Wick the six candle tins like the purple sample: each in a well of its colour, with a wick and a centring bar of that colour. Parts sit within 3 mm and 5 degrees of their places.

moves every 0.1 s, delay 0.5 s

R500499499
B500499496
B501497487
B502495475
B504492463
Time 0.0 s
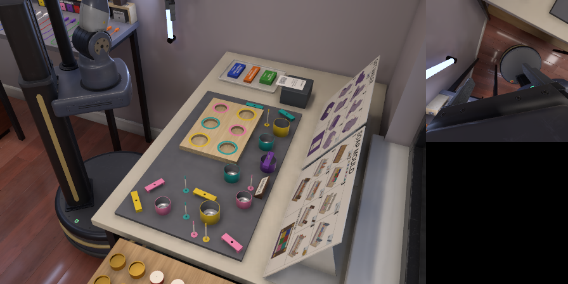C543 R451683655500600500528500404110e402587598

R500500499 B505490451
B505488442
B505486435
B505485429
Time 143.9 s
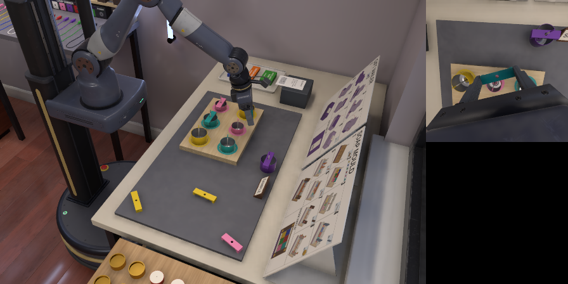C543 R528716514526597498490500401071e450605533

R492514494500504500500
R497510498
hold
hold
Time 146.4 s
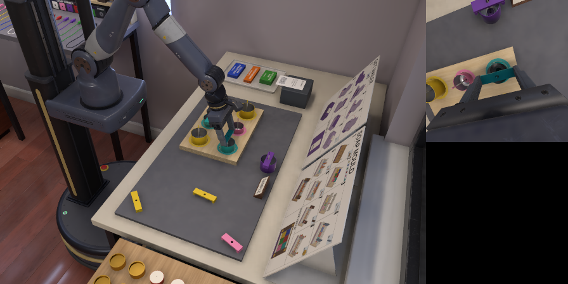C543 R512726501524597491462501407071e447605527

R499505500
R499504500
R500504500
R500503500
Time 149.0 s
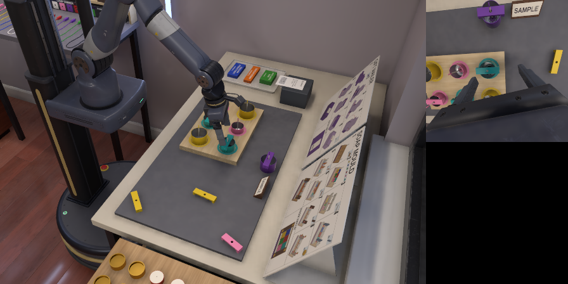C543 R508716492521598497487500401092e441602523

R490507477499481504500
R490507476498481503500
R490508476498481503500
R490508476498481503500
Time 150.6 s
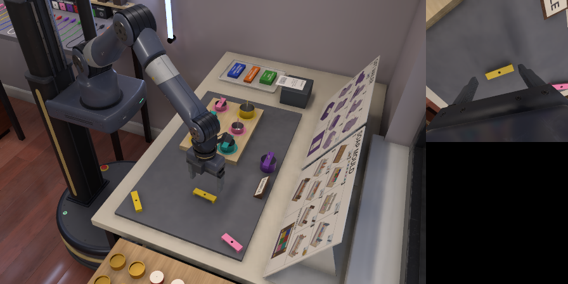C543 R493732450501600501585500447092e445621497

hold
R499505501
R499510502500501500500
R499511502
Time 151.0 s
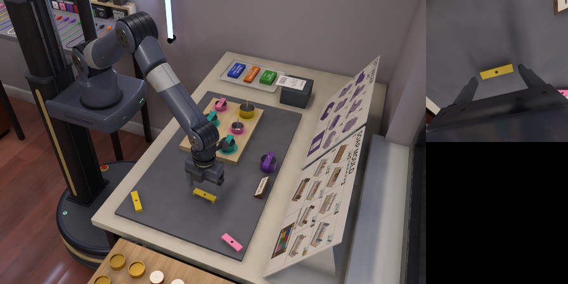C543 R492737448500600500588500452092e446624495

R499510501
R499508501
R499504500
R499501500
hold
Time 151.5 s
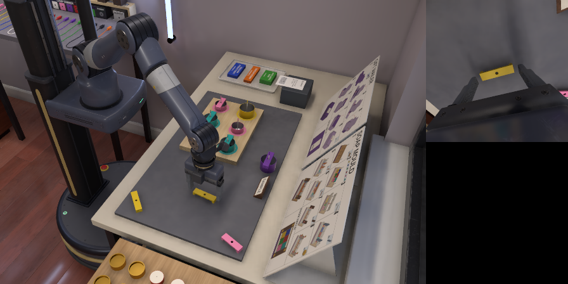C543 R492739448500600500587500451092e447626494

R499499501500500500480
hold
hold
hold
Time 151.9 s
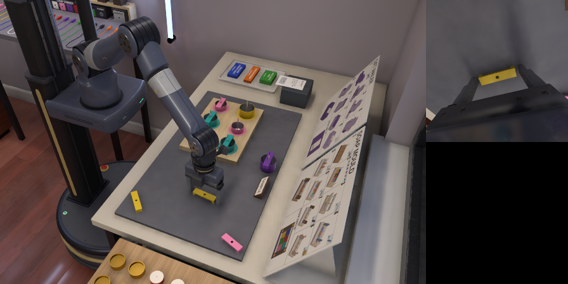C543 R492742449500600500587500451092e448627494

hold
hold
hold
hold
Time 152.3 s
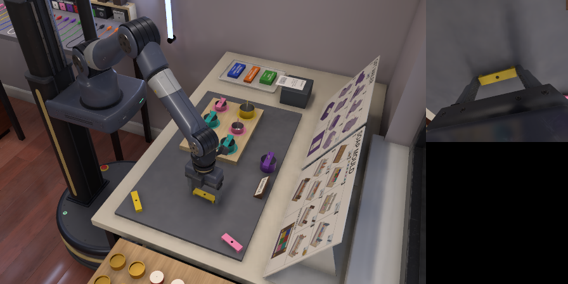C543 R492742449500600500587500451079e448627494

R500488501
R501477504500501500500
R504471512500505500500
R508471521500509500500
R512473531500513500500
R514477539500516500500
R516481542501517500500
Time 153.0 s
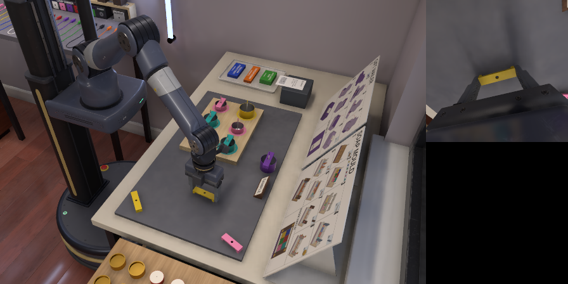C543 R492738449500600500587500451077e447625495

R517483544501517500500
R517486544500518500500
R517488544500518499500
R518490545501519499500
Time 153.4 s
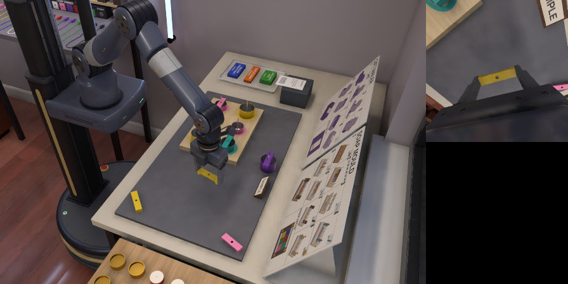C543 R497727462500600499576500436077e446616505

R518490545501519500500
R517491545501519500500
R517492545500518500500
R517493545500519500500
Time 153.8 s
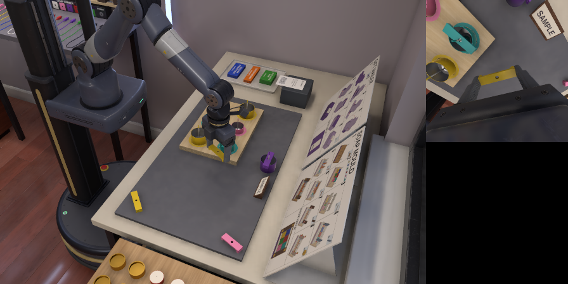C543 R504721478500600499559500420077e447611513

R517494545501519500500
R517494544501519499500
R517494544500518499500
R518495545500518500500
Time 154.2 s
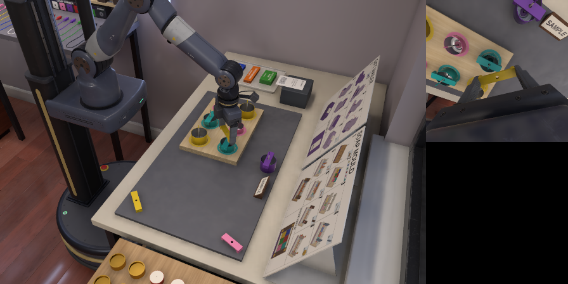C543 R511717498500600500534500406077e449608524

R518496545501519500500
R517499544501519500500
R516501543501518500500
R515504539500516499500
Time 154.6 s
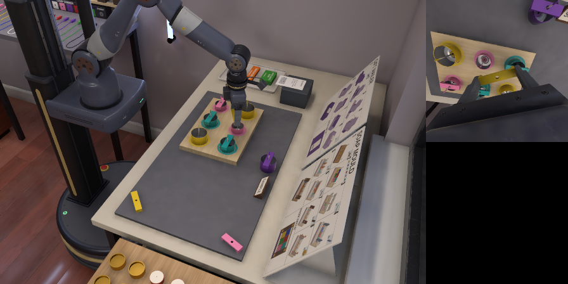C543 R520714520500600499504499400077e452607536

R512508532500514499500
R507512520501509500500
R502514508501504500500
R500509501
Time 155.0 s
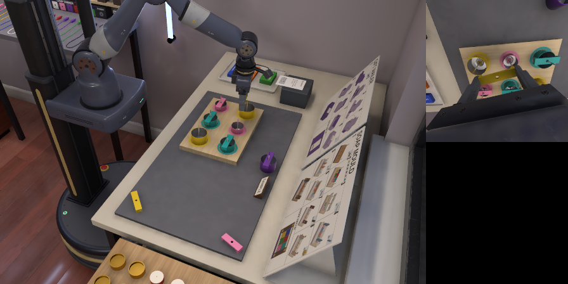C543 R527714537500600500479500402077e456609543

hold
hold
hold
hold
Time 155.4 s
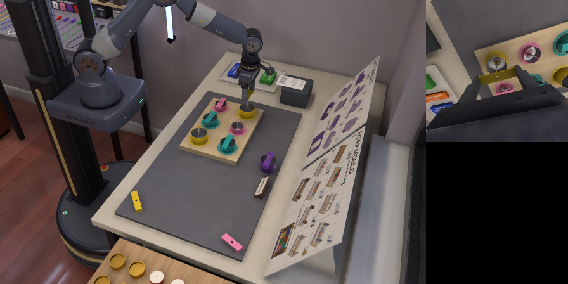C543 R532719549500600500462500408077e461614550

hold
R498499499
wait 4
R499501500
R499503500
R499504500
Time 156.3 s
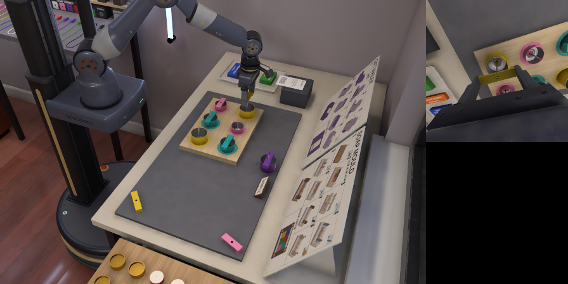C543 R532720549500600500462500408077e461614549

R498504499
R498505499
R499505500
R499505500
R499504500
R499504499
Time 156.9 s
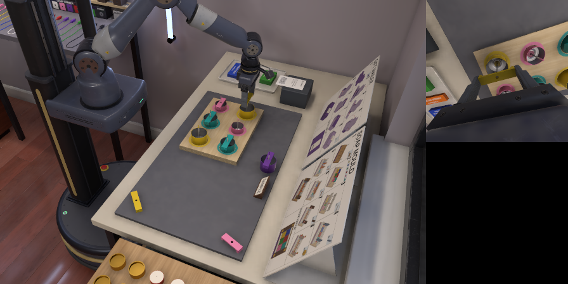C543 R532722549500600500462500408077e462615549

R499505499
R499505499
R499504500
R499504500
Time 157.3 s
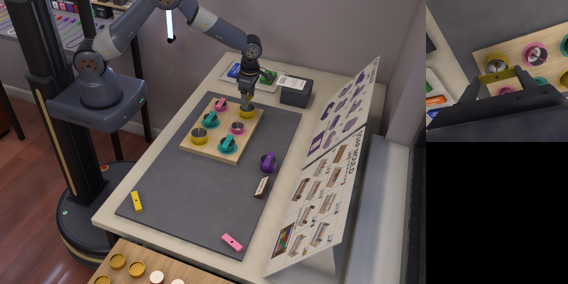C543 R532724549500600500462500408077e463616550

R499505500
R499505499
R499505499
R499504500
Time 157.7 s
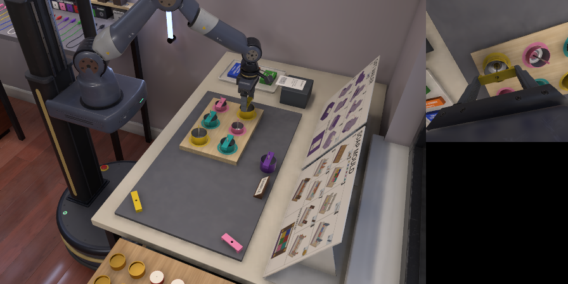C543 R532726549500600500462500408077e463617549

R499503500
R499502500
R499501499
hold
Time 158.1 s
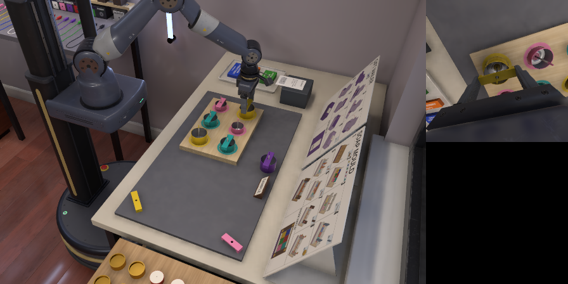C543 R532729549500600500462500407077e465619549

hold
hold
R499499500500500500511
hold
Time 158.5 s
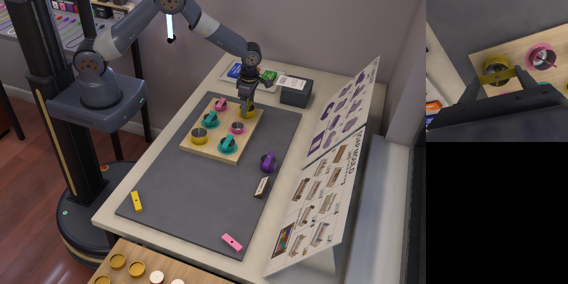C543 R532731549500600500462500407077e465620550

hold
hold
hold
hold
R498485500
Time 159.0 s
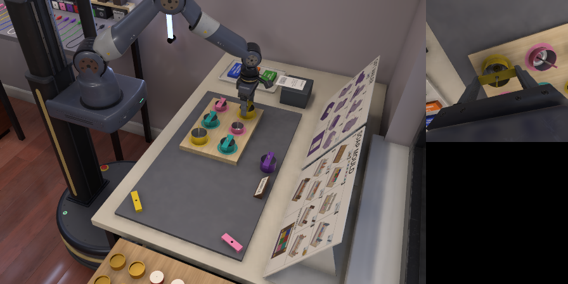C543 R532731549500600500462500408083e465620550

R498470499
R496465497
R493470493500499500504
R484478482500496500500
R474485471500494500500
R466491463500493500500
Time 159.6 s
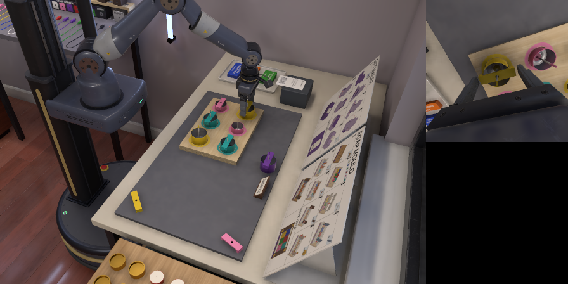C543 R532729549500600500462500408088e464619550

R463495460500492500500
R462498458500491500500
R462500457500491500500
R462501458499492500500
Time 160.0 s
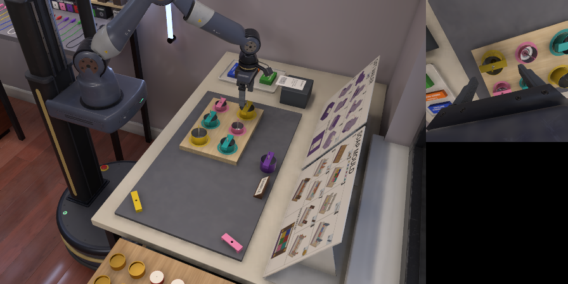C543 R528716545500600500464500407092e458611548

R461501458499492500500
R461502458500491501500
R462503458500491501500
R463503458499492500500
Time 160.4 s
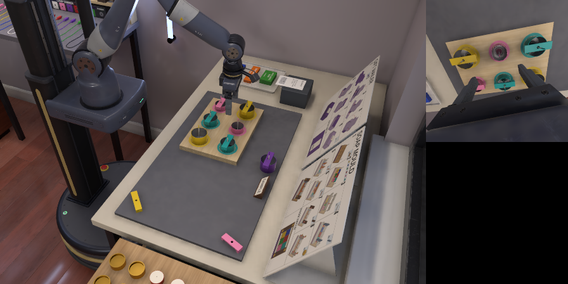C543 R513714528500600500476500403092e448603540

R463503458499492500500
R462504458499491500500
R462505458500491500500
R462505458500492500500
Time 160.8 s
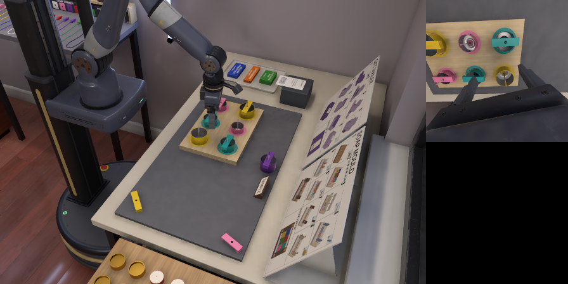C543 R495715508500600501490501400092e438598530

R462506458499492501500
R463507459499491501500
R464508459499491500500
R462510458499492500500
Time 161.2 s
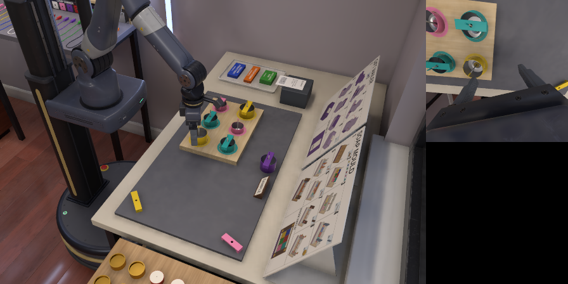C543 R479717489501600500503500400092e431597521

R463511460499492501500
R464513460500492501500
R466516461500492500500
R469520465499493500500
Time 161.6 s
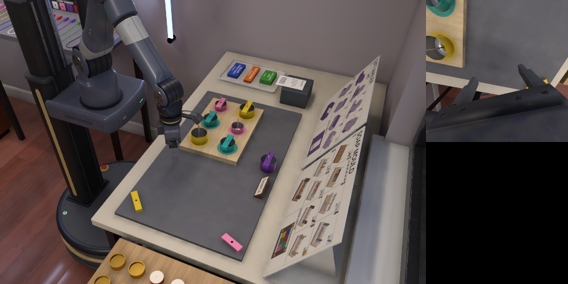C543 R465719473500600500515500401092e426598514

R475522472499494500500
R484522482499496500500
R491519491
R497510497
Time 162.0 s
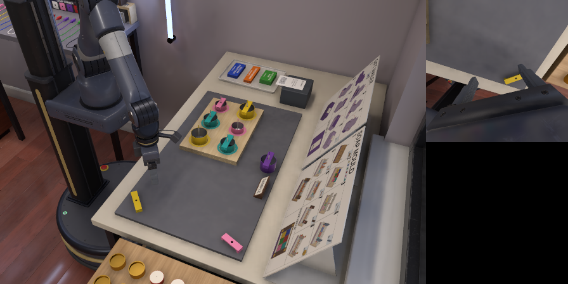C543 R448725453500600501528501404092e420603499

R499503500
hold
hold
hold
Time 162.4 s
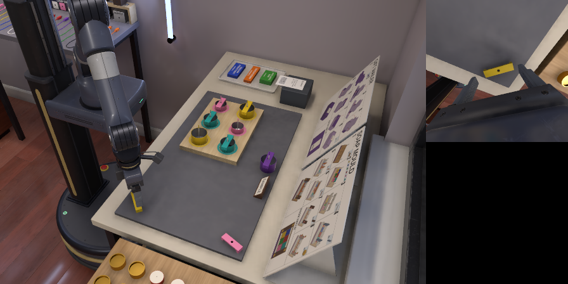C543 R438735442501600500535500407092e418610490

hold
R500499501
R501499502
hold
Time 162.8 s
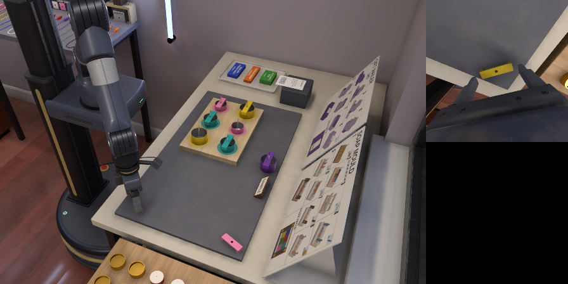C543 R438737442500600500535500406092e418611489

hold
R500500500
hold
R500502501
R501507501
R501511501
R500511501
R500509501
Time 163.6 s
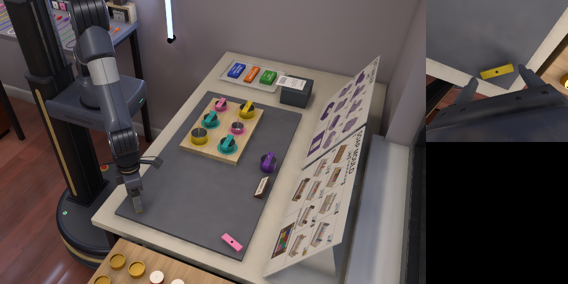C543 R438737442500600500535500406092e418611489

R500506501
R500503501
hold
hold
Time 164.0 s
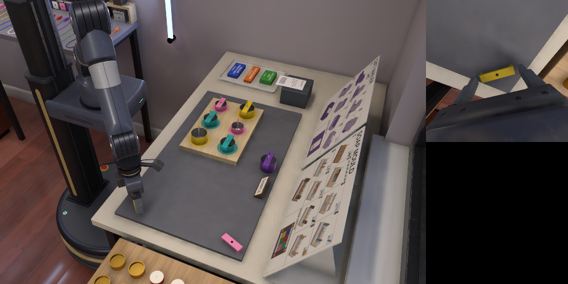C543 R439741442500600500535500406092e419613487

R499500500500499500480
hold
hold
hold
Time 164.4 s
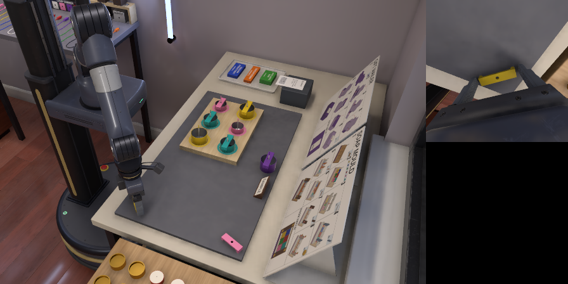C543 R439743442500600500535500406092e420614487

R500499501
hold
hold
hold
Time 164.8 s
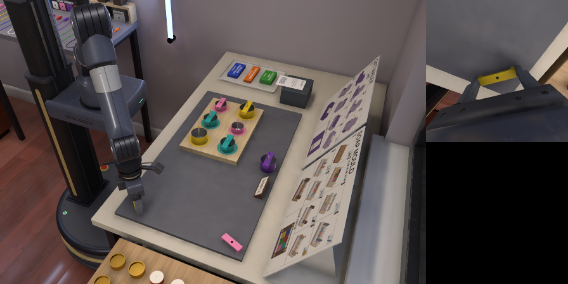C543 R439743442500600500536500407078e420614486

R500489502500501500500
R503478505500502500500
R510473514500505500500
R517474525500508500500
R523476534500510500500
R527478539501512500500
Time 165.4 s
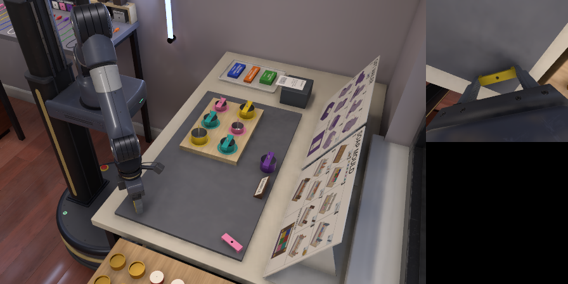C543 R439741443500600500536500407077e419613487

R528481541501513500500
R528483541501512500500
R528485542501512500500
R529486542500513500500
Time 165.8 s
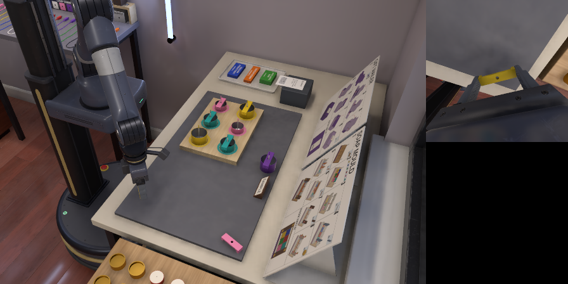C543 R444731450500600499527499404077e420607495

R529487542500514499500
R529487542501513499500
R530488542501513500500
R530490543501514500500
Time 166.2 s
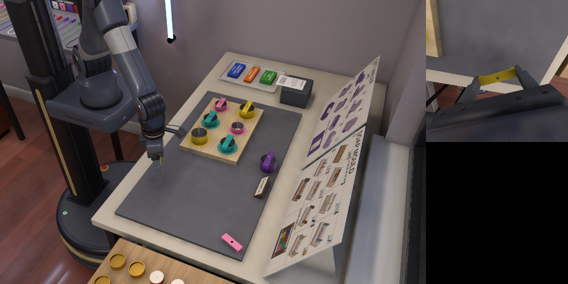C543 R458722470500600500507500400077e424598511

R529492543501514499500
R528494542500513499500
R526500537500512500500
R521507529501510500500
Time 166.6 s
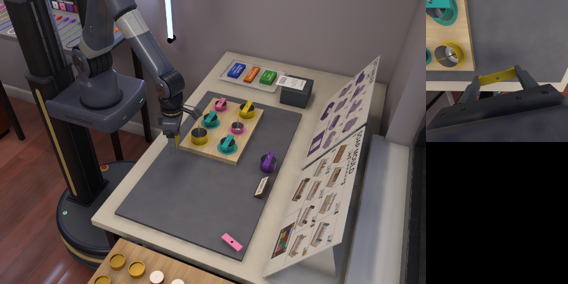C543 R469718486500600500489500401077e426595520

R513512517501506499500
R505514508
R500509502
R499503500
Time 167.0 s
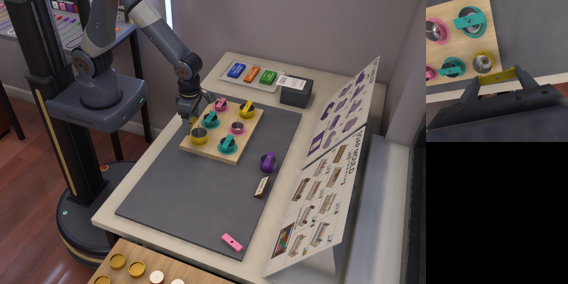C543 R483715507499600499467499406077e431594531

hold
hold
hold
hold
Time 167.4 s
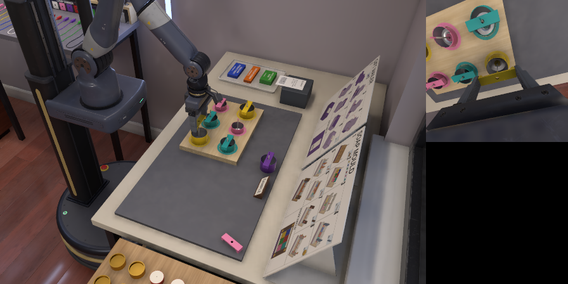C543 R486720512500600500462500407077e435596532

R499500499
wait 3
R499500500
R499501500
R499503500
R499505500
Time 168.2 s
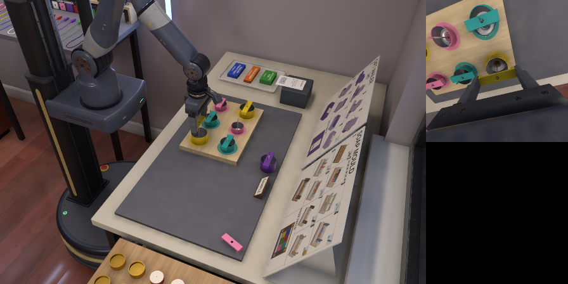C543 R486720511500600500462500407077e436596532

R499505500
R499505500
R499505500
R499505500
R500505500
R500505500
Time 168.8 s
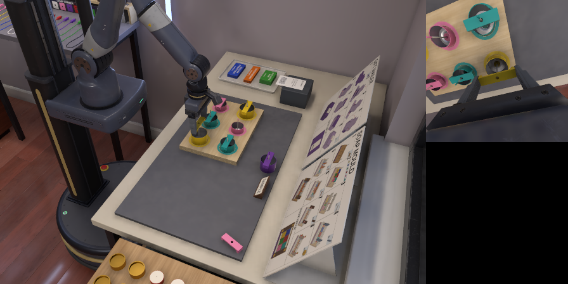C543 R486722511500600500462500407077e437597531

R500505500
R499505500
R499505500
R499505499
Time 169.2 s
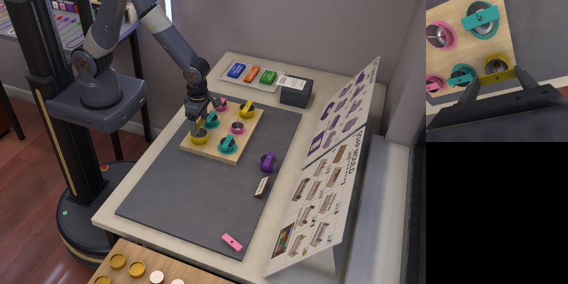C543 R486724511500600500462500407077e438598531

R499504499
R499504500
R499505500
R499505500
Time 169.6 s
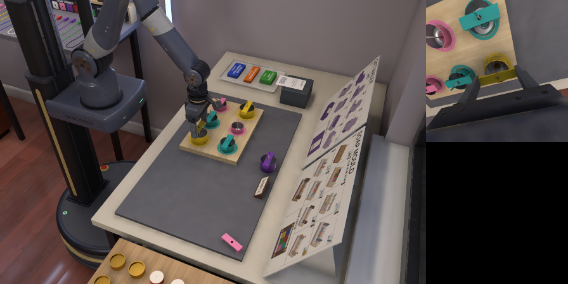C543 R486727512500600500462500407077e440599530

R499504500
R500503500
R500502500
hold
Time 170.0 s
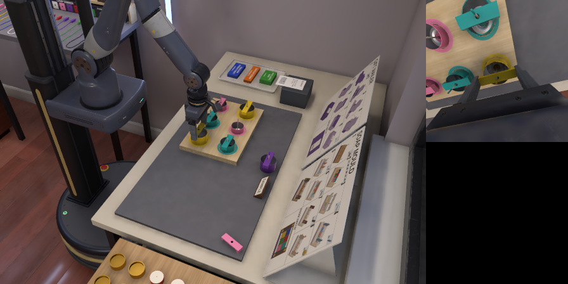C543 R486729511500600500462500407077e442601529

hold
R499499500500500500511
hold
hold
